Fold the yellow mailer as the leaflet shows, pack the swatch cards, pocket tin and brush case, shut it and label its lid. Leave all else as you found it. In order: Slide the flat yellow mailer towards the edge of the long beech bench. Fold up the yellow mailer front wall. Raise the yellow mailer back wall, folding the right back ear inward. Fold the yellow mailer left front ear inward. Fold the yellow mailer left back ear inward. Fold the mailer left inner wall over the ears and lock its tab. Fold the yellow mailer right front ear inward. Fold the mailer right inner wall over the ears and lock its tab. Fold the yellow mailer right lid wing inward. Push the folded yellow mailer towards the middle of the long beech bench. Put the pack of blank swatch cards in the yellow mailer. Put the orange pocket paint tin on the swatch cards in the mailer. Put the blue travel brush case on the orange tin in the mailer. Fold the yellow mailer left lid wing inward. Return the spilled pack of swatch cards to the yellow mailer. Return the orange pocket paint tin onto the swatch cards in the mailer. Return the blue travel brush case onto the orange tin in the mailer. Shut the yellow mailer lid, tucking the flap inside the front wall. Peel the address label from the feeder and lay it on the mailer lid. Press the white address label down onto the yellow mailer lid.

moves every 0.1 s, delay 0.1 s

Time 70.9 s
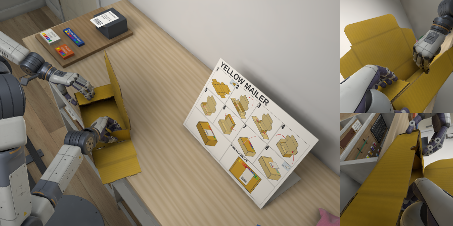C550 R450750436558578522469497595000t514535623i521547625m504545625r488544620l473548609e411697326 L415741472546583467416552515063t518480624i521404625m504402625r487402622l472404607e310669514

L504502496511505508500m500501500
L504502497511502509500
L503502498507500506500
L502502500503500503500
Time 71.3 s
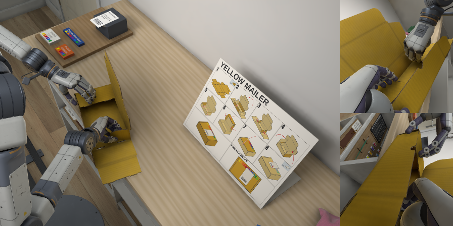C550 R450750436558578522469497595000t514535623i521547625m504545625r488544620l473548609e411697326 L415742471535591477413540527063t518480624i521404625m504402625r487402622l472404607e313667517

hold
hold
hold
hold
L501501502501505502500
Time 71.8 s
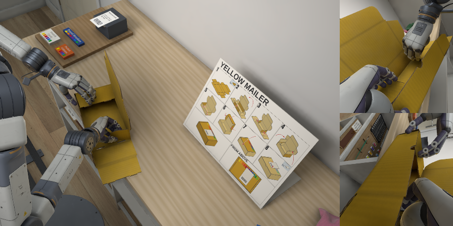C550 R450750436558578522469497595000t514535623i521547625m504545625r488544620l473548609e411697326 L415742471534592479412539527063t518480624i521404625m504402625r487402622l472404607e313667517

L499500504502510505500
L498499507503512506500
L497499508504512506500
L497499508504513505500
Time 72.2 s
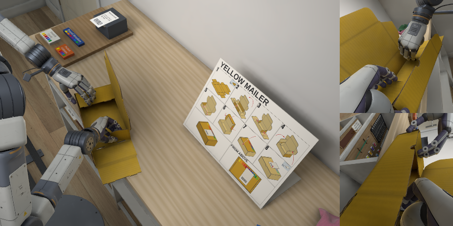C550 R450750436558578522469497595000t514535623i521547625m504545625r488544620l473548609e411697326 L414742472528594478414534538063t519480624i521404625m504401625r487401622l472404607e321660525

L496500508504515504500m500503500
L497500508503516503500
L497501508504516503500
L500500510505519503500e545468511
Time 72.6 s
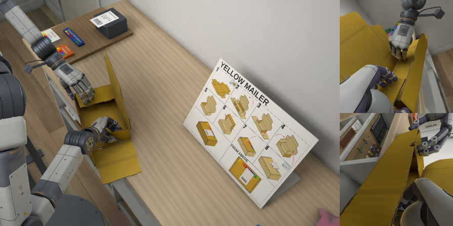C550 R450750436558578522469497595000t514535623i521547625m504545625r488544620l473548609e411697326 L412741475519596479422528556063t518480624i521404625m504400624r487402622l472404607e337647535

L505500512506525503500m500503501
L510500514507527502500
L512501513506521502500
L509501508
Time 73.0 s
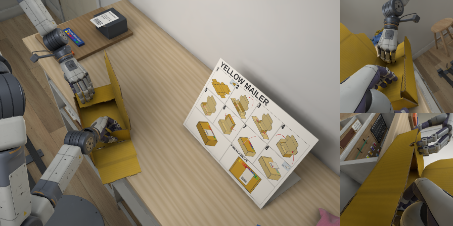C550 R450750436558578522469497595000t514535623i521547625m504545625r488544620l473548609e411697326 L413740479511598482443521579064t517479624i522403625m504399625r487402622l472404607e357634538

L504502503501503501500i500502500m499504500
hold
hold
R501501501500500500500 L501501501500500500500
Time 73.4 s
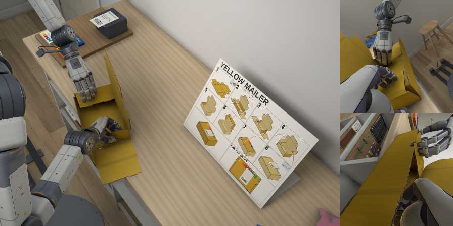C550 R450750436558578522469497595000t514535623i521547625m504545625r488545620l473548609e411697326 L415740481509598483451519585064t517479624i522402625m504399625r487402622l472404607e365630537

hold
hold
Lm500502501
hold
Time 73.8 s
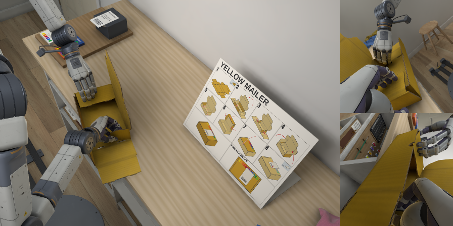C550 R450750436558578522469497595000t514535623i521547625m504546625r487545620l473548609e411697326 L415740482509598483452519586063t517479624i522403625m504400624r487402622l472404607e364630537

R501504500 L501501499
R500509499499500501500 L503502500501503501500m500502500
R500513498498500502500 L507503502502506502500i500500501m500502500e514498497
R500513497 L513503505502507502500e520498495
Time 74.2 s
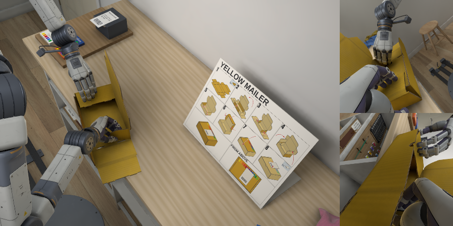C550 R450750436559578522469497595000t514535623i521547625m504546625r488545620l473548609e411697326 L415740482509598484453519586063t517479624i522403625m504401625r487402622l472404607e365630537

L517502506502506501500e519498495
L514502505i499502500
hold
hold
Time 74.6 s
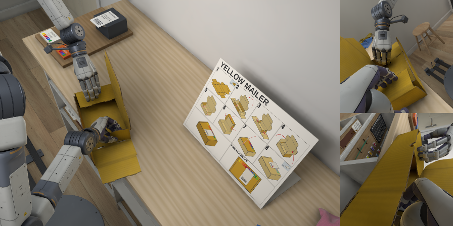C550 R450750436558578522469497595000t513535623i521547625m504546625r487545620l473548609e411697326 L420740483506599485460516590063t517479624i522402625m504401625r487402622l472404607e372629535

hold
Lt498501500i499508500m500508500r500506500l500506502
L502502500501501501500i499513500m500513500r500511500l500511503
L503503500i500513500r500511500l500512502e502502499
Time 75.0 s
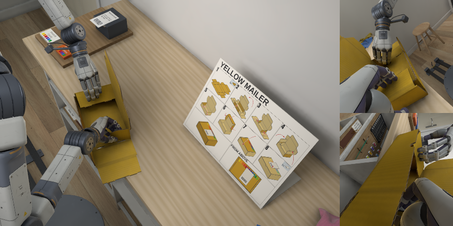C550 R450750436558578522469497595000t513535623i521547625m504546625r487545620l473548609e411697326 L420740483506599485460516590063t517479624i521403625m504401625r487404622l472405607e372629535

L503503499t499501500i500514500m500513500r500511500l500510500e499503500
L503504499i500514500m500513500r500511500e499504500
L503504499502500501500i500514500m500512500r500511500l500501499e503501499
L503504499t500504500m500512500r500505499l500502500e502503499
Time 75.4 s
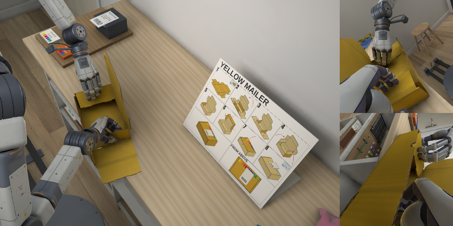C550 R450750436558578522469497595000t513535623i521547625m504546625r487545620l473548609e411697326 L421740482506599485461516591053t515481624i521414625m504411625r487417622l473421610e372629535

L503504499502500501500t500502500i500501500m500499500r500501499l500497500
L502505499502500501500t500495499i499502500m500499500
L503504499502501501500r500499500
L504504497r500501500e505503498
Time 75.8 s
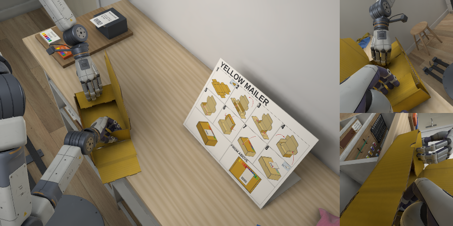C550 R450750436558578522469497595000t513535623i521547625m504546625r487545620l473548609e411697326 L422740481505599487462513591051t515482624i521419625m504415625r487420621l473419609e373630535

L505504496502500501500e502504499
L504504496502500501500e505502498
L504503496502501500500e508500497
L504503496e508500497
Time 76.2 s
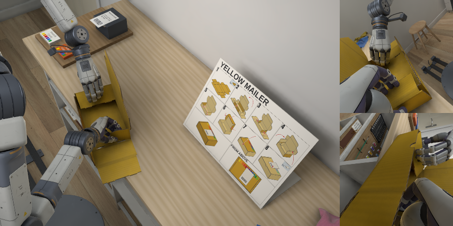C550 R450750436558578522469497595000t513535623i521547625m504546625r487545620l473548609e411697326 L423740479504599489462511592045t515477623i521420625m504414625r487421621l473418609e375630534

L504503495501501501500r500499500e508500497
L505503494501501501500t500497500
L505503494502501501500t500494500i500502500m500502500r500501500l500502500
Lt500491499i500501500r500501500
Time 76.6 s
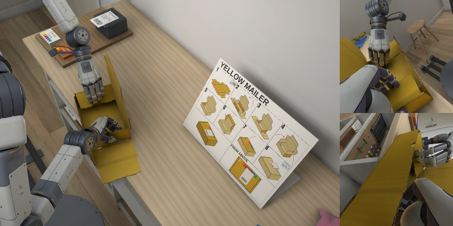C550 R450750436558578522469497595000t513535623i521547625m504546625r487545620l473548609e411697326 L424741478503600491464510593049t516481624i521420625m504414625r487421621l473418609e378630533

L502502497500500500500i500503500m500502500
hold
Lt500488498i500504500m500502500r500501500
Lt500487498i500505500
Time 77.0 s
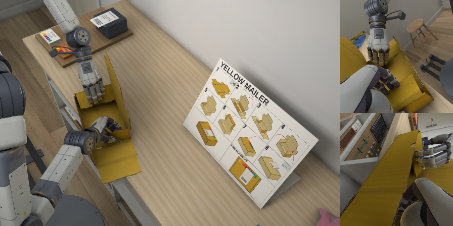C550 R450750436558578522469497595000t513535623i521547625m504546625r487545620l473548609e411697326 L424741478503600492464508593049t516482624i521421625m504416625r487422621l473420609e379629533

R501511498498500503500 Lt500486498r500502500
R502508499497500505500 Lt500485497i500506499
R503504500497500507500 Lt500483497i500506499m500501499
R504501501497500508500 L503501496t500483497i500507499m500502500
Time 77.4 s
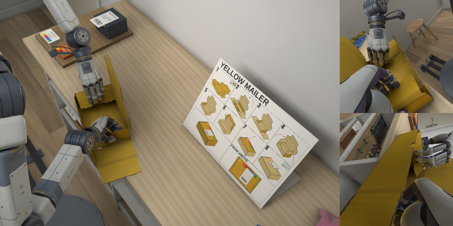C550 R450750436557580521469497595000t514535623i521547625m504546625r488545620l473548609e413697326 L424741478503600492464508593047t516481624i521421625m504418625r487423621l473420609e379629533

R503500501498500506500 L503500495t500484497i500508499m500504499r500502500l500502500
Lt500484497i500509499m500504500l500503500
L501499496t500485497i500510499m500505500r500502500l500504500
Lt500483496m500504500r500503500l500503500
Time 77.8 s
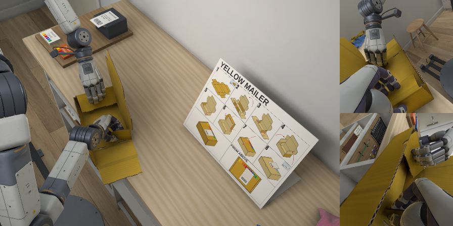C550 R451750436551584518470498595000t515535623i521548625m504545625r488544620l473548609e417698326 L425741477503600492464508593034t517473623i521426625m504422624r487425621l473422609e379629533

Lt499486496m500503500l500503500
Lt499491498i500504499m500501500l500503500
Lt498496499i500502500m500499500l500502500
Rt505538480i497476487r501500500 L501501498500500500500t498494498i499504499r500501500
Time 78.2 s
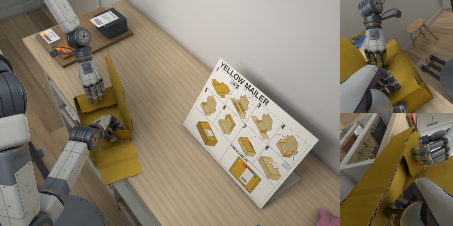C550 R451750436551584518470498595000t515535623i521548625m504545624r488543619l473548609e417697326 L424741477503600492464508593029t517471624i521428625m504426625r487428621l473426609e379629533

L500506500502500501500t500480494i499511498m500503500r500503500
L499511502503500501500t501475491i499513497m500505499
L500514502504500501500t501475491i500514497m500506499r500503499l500501500
L500516500504500502500t501478492i500515496m500505499r500503499l500502500
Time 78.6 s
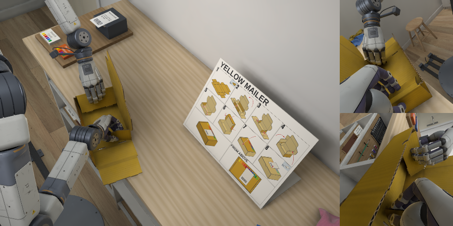C550 R451750436551584518470498595000t515535623i521548625m504545624r489544620l473548609e417697326 L424742478502600494463506593024t516467623i521430625m504427624r487430621l473427609e380629532

L500517498505500502500t502477491i500513497r500503499
L500519498504500502500t502477491e508511495
L500519500500500500500t503475490i499512498l500501500e497520499
L499517502496500499500t503474489i499513497m500502499r500502500e487524503
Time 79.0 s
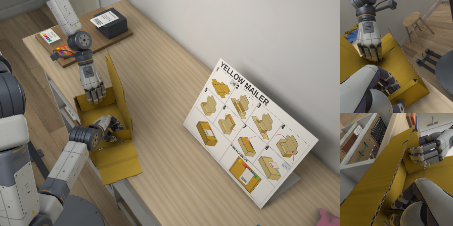C550 R451750436552584519470498595000t515535623i521548625m504545625r489544620l473548609e417697326 L424745478500600500463500593019t516466622i521433623m504431623r487433620l473428609e384629530

L498514503494500498500t503473488e480526505
L498513504492500497500t503472487i500515496m500503499e476527505
Rt504538480r499500500 L498512504491500497500e476526504
L498511504492500497500t503472487i500517496e479525502
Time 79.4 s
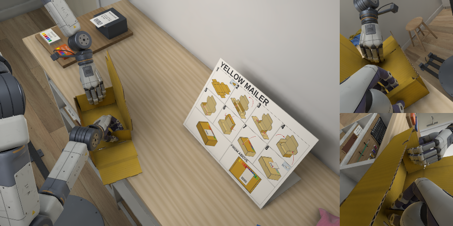C550 R451750436552584519470498595000t515535623i521548625m504545625r489544620l473548609e417698326 L424746479503600491464509593019t516464621i521431624m504430623r487431621l472429609e376635533

L498510503493500497500
Rr501498499 L498509503493499498500t503473487i499519495m500506498r501505499
L498508502493499498500t503473487i499521494
L499507502494499498500
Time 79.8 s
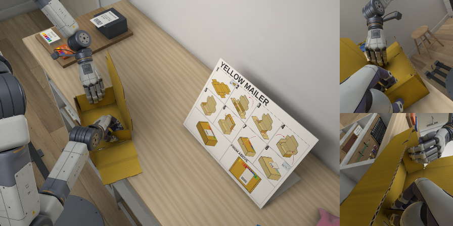C550 R451750436551584519470498595000t514535623i521548625m504545625r488544620l473548609e417698326 L424746480508598480465521591017t516460620i522429625m504428624r487429622l472429609e368641534

L499507501496500498500
hold
Rm501491494r500499500
L499507499501499501500
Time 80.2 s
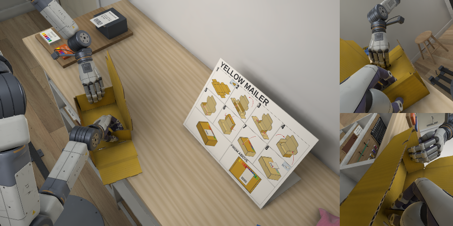C550 R451750436551584518470498595000t514535623i521548625m504545624r489544620l473548609e417698326 L424746480510596474465528590017t516459620i522428625m504427624r488428622l472429609e365645534

L500508498507499503500
L500511496514500506500
L501513495518500507500e535480494
L500515495518500507500e539481490
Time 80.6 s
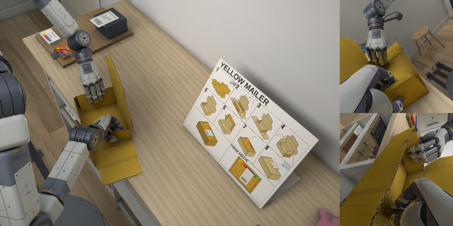C550 R451750436552584518470498595000t515535623i521548625m506545624r488544620l473548609e417698326 L424746480506598483464519592016t516459620i522429625m504428624r488429622l473429609e370640534

L500516497513499505500
hold
hold
hold
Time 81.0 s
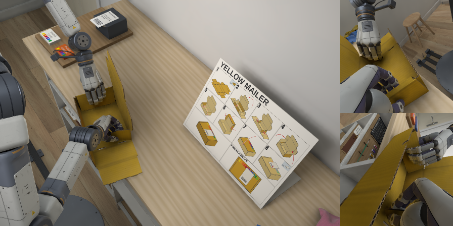C550 R451750436552584519470497595000t514535623i521548625m506546625r488544620l473548609e417697326 L424746479501600499463501593017t516463621i522432624m504431623r488432621l473429609e380632532

L498514502494500499500
L498511502488500497500
L497508503484499495500
L497505502485499494500
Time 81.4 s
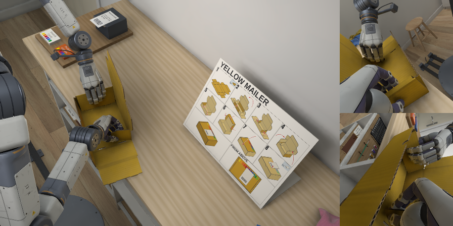C550 R451750436552584519470497595000t515535623i521548625m506546624r488544620l473548609e417698326 L424746479503599490464510593017t516462621i522431624m504430623r488431621l473429609e373637534

L498504500490500496500
hold
hold
hold
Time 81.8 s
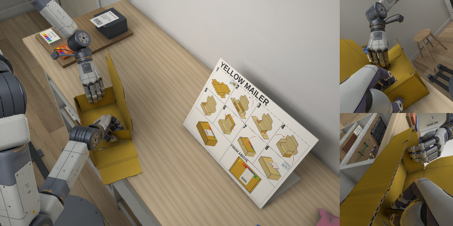C550 R451750436551584518470498595000t515535623i521548625m506545624r488544620l473548609e417698326 L424746480509597476465525590016t516460620i522430625m504429624r488429622l473429609e364645534

hold
hold
Rm499491495r500498499
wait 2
Rt501521492i498488494m499495497r500499500
Rt499500500i500501500m499500500r501500500 Lt504476488i499521493m500507498r500507498
Rt500498500i500502501m500502500r500502500l500502500
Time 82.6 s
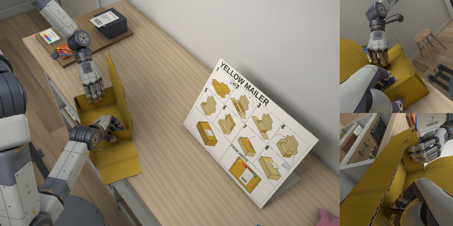C550 R451750436551584518470498595000t515535623i521548625m506546625r488543620l473548609e417697326 L424746480509597477465525590016t516459620i522430625m504429624r488429622l473429609e364645534

Rt500496500i501504501m501504500r500504500l500505500
Rt501491500i500514500m501512500r499519502l499511500
Rt501478500i500524500m501528501r499525502l499526501
Rt501468500i500532500m500536501r499535501l500529502
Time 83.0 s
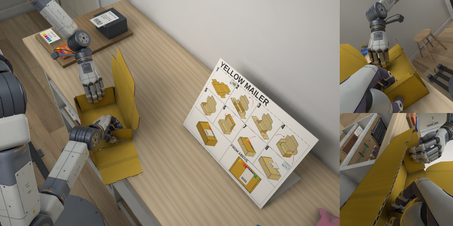C550 R451750436551584518469498595007t514530624i521553626m507551625r488549621l473553609e417698326 L424746480509597477465525590015t516459620i522430625m504429624r487430622l473429609e364645534

Rt500471500i500527501m499529501r500534500l499530500
Rt500483500i500521500m497518500l500520498
Rt500495500i500511499m497511499l501511497
Rt500503500l501507497
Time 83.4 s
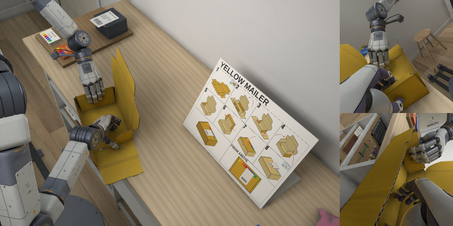C550 R451750436551584518469498595076t515497624i521588627m506587626r487590622l472588610e417698326 L424746480509597477465525590015t516459620i522430625m504429624r487430622l473429609e364645534

hold
Rt500503500
hold
R501500499500498500500
